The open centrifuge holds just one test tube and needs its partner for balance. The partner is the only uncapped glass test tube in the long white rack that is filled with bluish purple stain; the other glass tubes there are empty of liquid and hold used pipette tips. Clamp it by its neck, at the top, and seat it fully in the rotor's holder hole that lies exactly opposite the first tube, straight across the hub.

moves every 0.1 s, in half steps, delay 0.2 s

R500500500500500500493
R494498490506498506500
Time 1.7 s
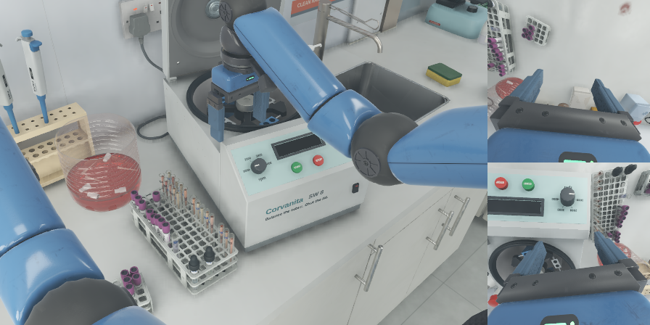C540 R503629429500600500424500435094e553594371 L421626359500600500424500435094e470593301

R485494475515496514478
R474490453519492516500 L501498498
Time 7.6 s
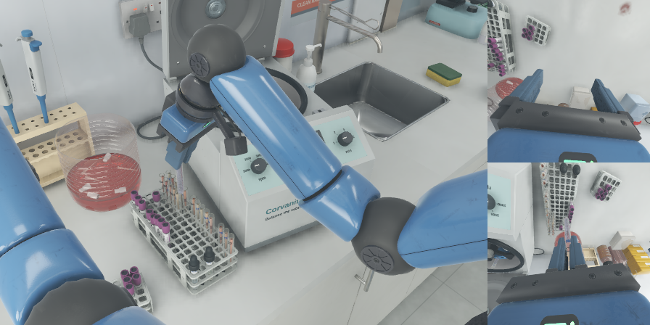C540 R478621398471593521441500419011e552610347 L421627359500600500424500435094e470593301

R546454576502516501500
R550474585500516500500
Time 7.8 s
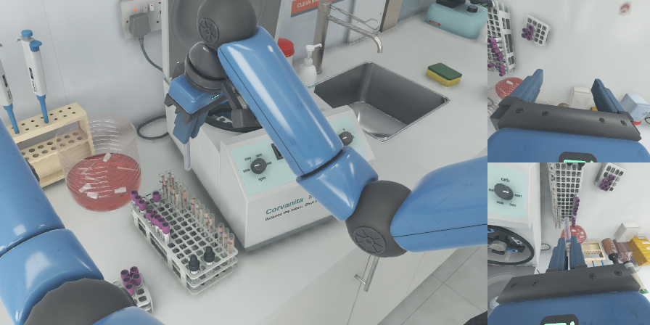C540 R482612404471593523437500422011e550607352 L421627359500600500424500435094e470593301

R554490590499516497500
R555500588498516496500
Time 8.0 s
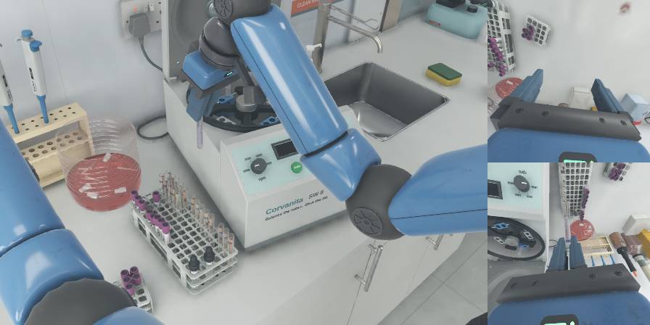C540 R487608413472593525432500426011e550604356 L421627359500600500424500435094e470593301

R555504588498516499500
R555506588500516500500
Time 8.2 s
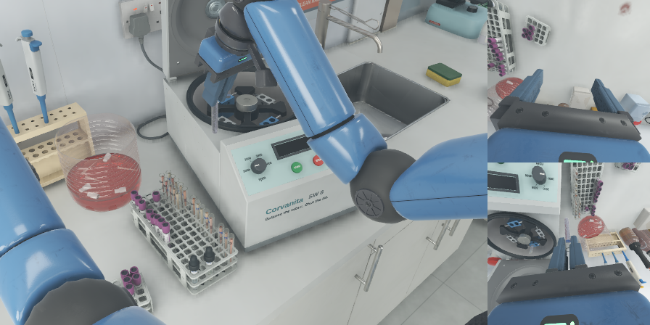C540 R493608423475593526428500431011e552602362 L421626359500600500424500435094e470593301

R555506588500516500500
R554504587501516498500
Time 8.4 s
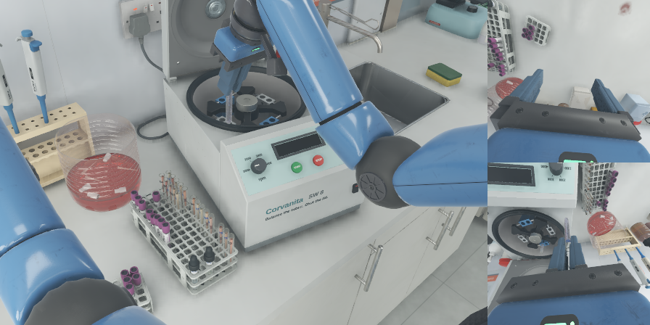C540 R499608433476593527424499435011e555600367 L421627359500600500424500435094e470593301

R554506587503516499500
R552512586502514501500
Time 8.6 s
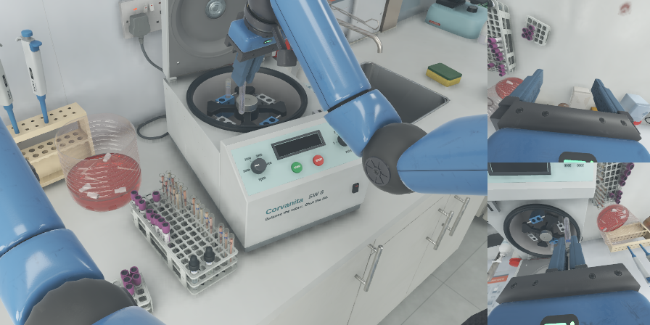C540 R505609443478594528420499440011e557598371 L421627359500600500424500435094e470593301

R546526576500512500500
R536540558500512500500
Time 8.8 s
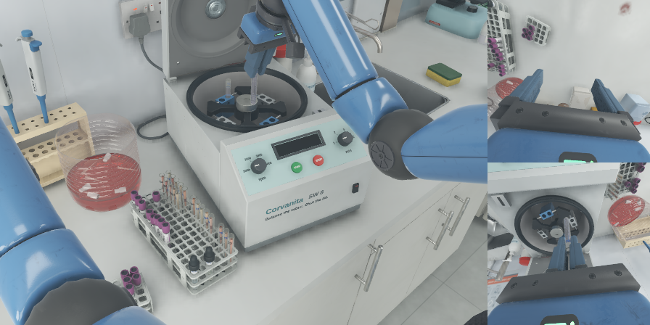C540 R511610452480593530417500445011e560595375 L421627359500600500424500435094e470593301

R522556534
R510566515502504501500
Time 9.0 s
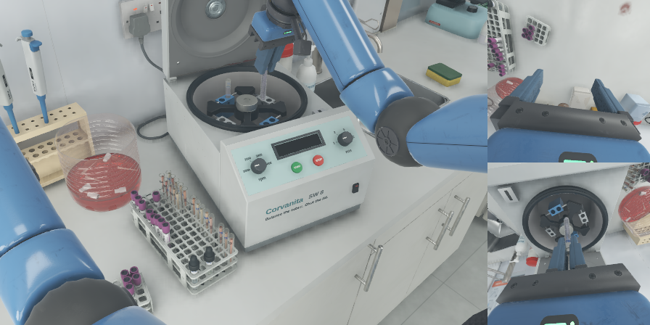C540 R516614460482594530414500448011e563593379 L421627359500600500424500435094e470593301

R502558504
R502542501
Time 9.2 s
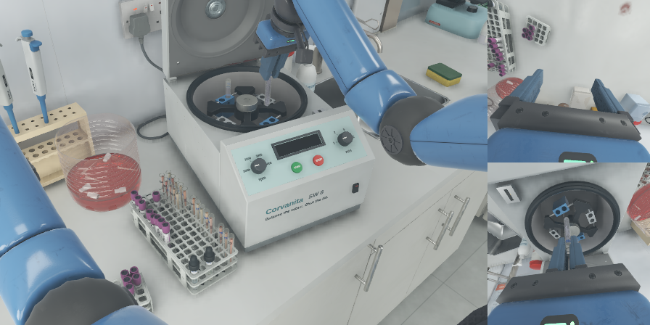C540 R518620463482594530413500450011e564593380 L421627359500600500424500435094e470593301

R501522498
hold
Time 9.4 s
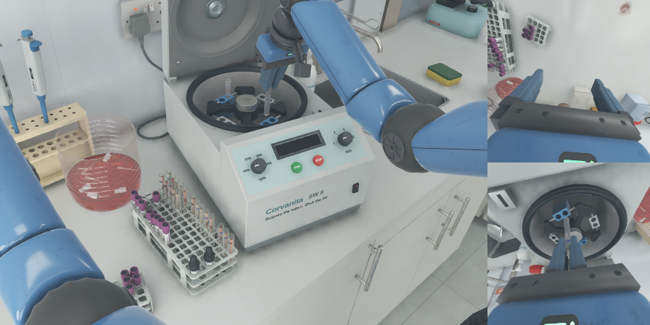C540 R518626464482593531413500451011e565595379 L421627359500600500424500435094e470593301

R500498500
hold
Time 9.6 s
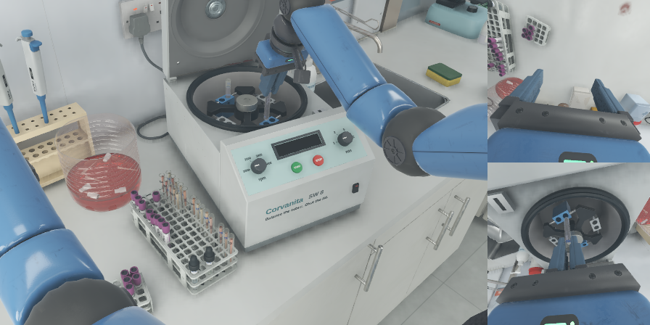C540 R518628464482593531413500451011e566596378 L421627359500600500424500435094e470593301

R500500500
R501506498
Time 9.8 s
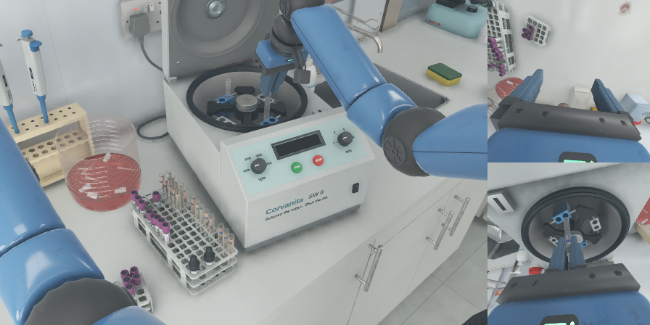C540 R518628464482593531413500451011e566596378 L421627359500600500424500435094e470593301

R503514499
R503518499
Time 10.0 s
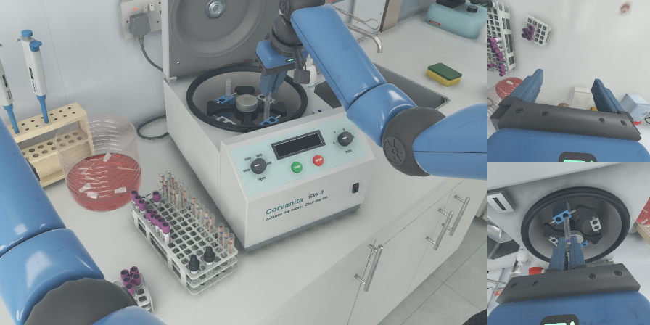C540 R518628464482593531413500451011e566596378 L421627359500600500424500435094e470593301

R500520500
R500526500
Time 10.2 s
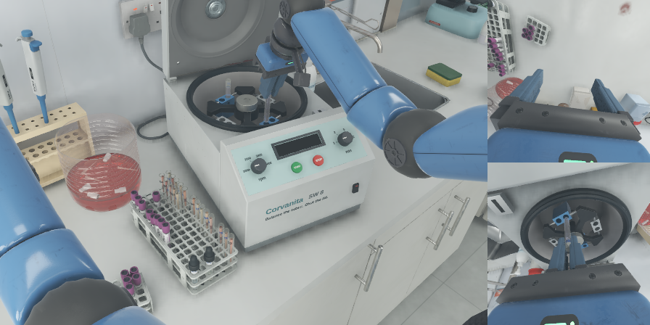C540 R518630464482593531413500451011e566596378 L421627359500600500424500435094e470593301

R501534498
R501536498
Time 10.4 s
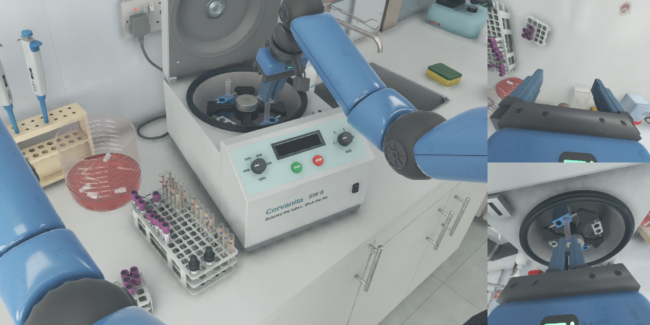C540 R518633464482593531413500451011e566597378 L421626359500600500424500435094e470593301

R500532500
R500526500
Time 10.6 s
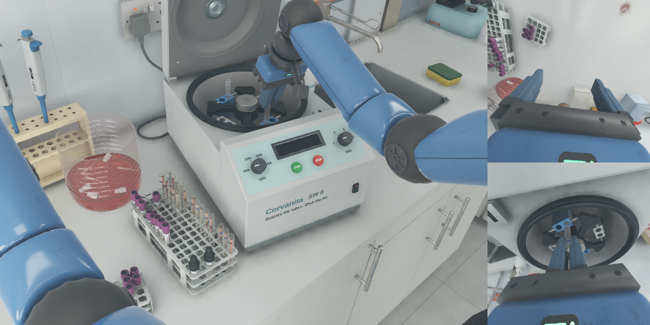C540 R518637464482593531413500451011e567598377 L421627359500600500424500435094e470593301

R501518498
R501508498
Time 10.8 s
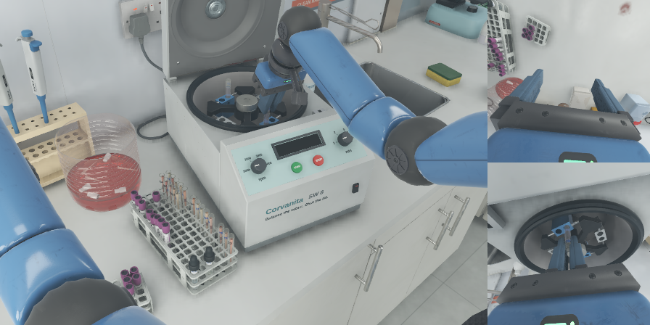C540 R518640464482593531413500451011e567599377 L421627359500600500424500435094e470593301

hold
R500502500
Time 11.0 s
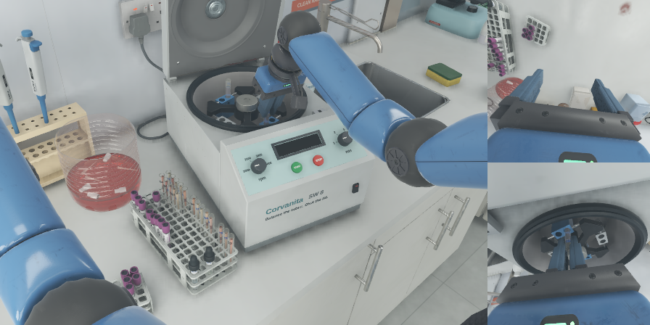C540 R518642464482593531413500451011e567599376 L421627359500600500424500435094e470593301

hold
hold
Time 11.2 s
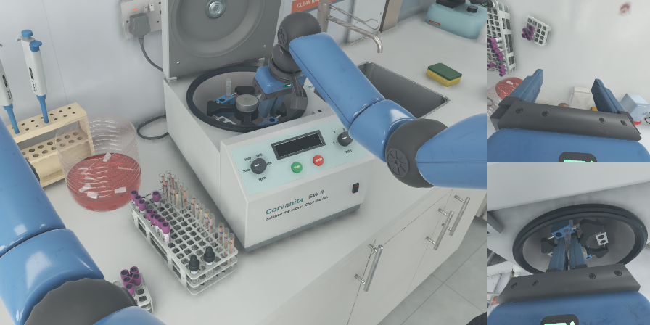C540 R518642464482593531413500451011e567599376 L421626359500600500424500435094e470593301

R500502500500502500521
hold
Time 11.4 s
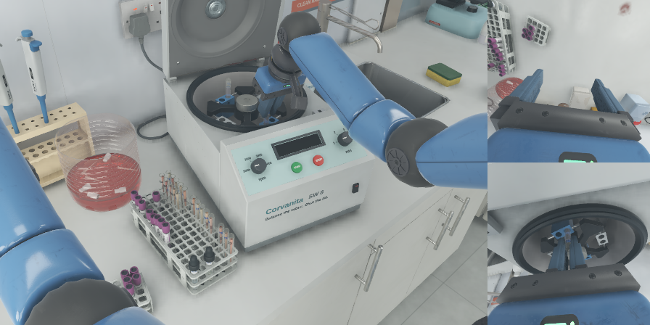C540 R518642464482593531413500451011e567599376 L421626359500600500424500435094e470593301

hold
hold
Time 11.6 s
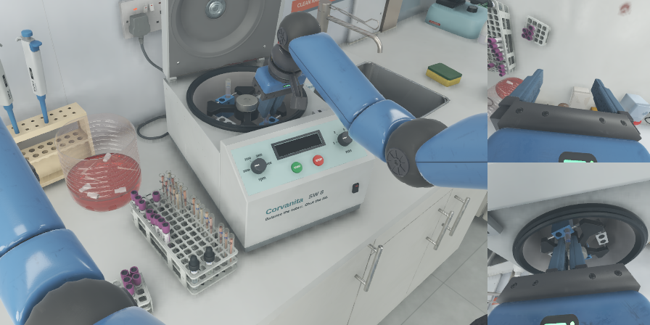C540 R518642464482593532412500452011e567599376 L421626359500600500424500435094e470593301

hold
hold
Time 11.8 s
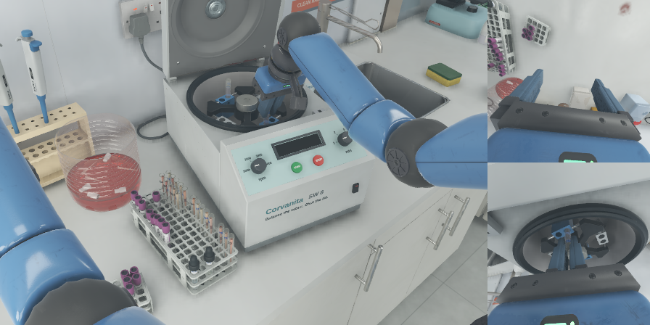C540 R518642464482593532412500452017e567599376 L421626359500600500424500435094e470593301

R501496498
R504480493
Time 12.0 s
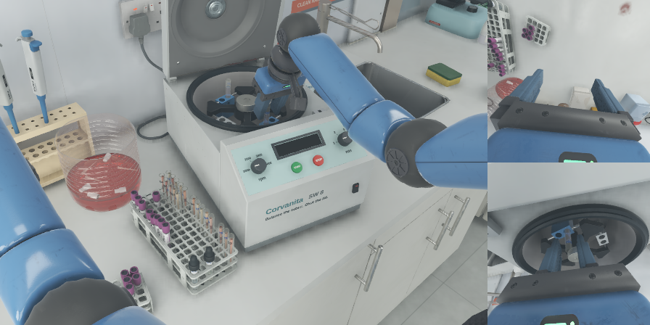C540 R518642464482593532412500452032e567599376 L421627359500600500424500435094e470593301

R507464488500500500508
R509446484498500499500
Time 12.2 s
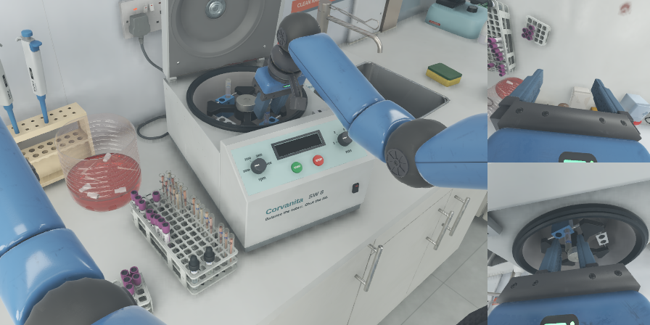C540 R518642464482593532412500452032e567599376 L421627359500600500424500435094e470593301

R509432484498500499507
R508420486497500498500
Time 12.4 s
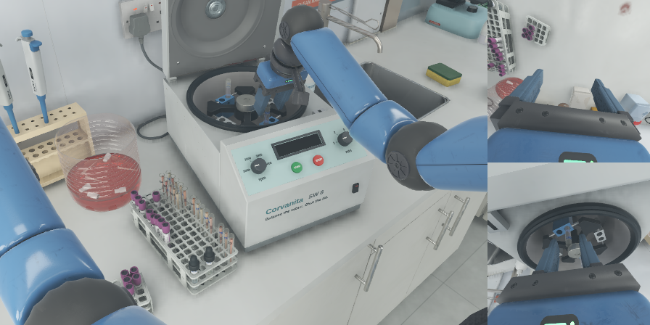C540 R519637462482593531412500452040e567600376 L421627359500600500424500435094e470593301

R506420490497500498503
R504438493497500498500
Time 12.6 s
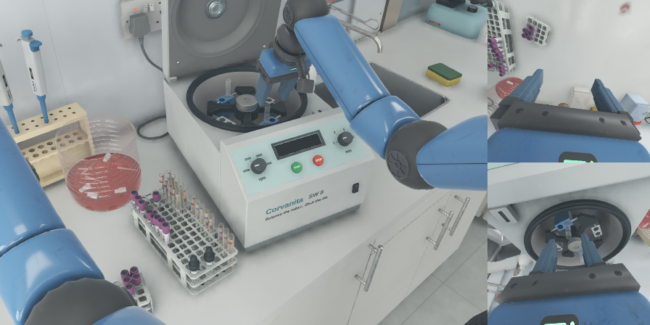C540 R520629460483594531412500452047e567600376 L421626359500600500424500435094e470593301

R503460495
R502480497498500499500
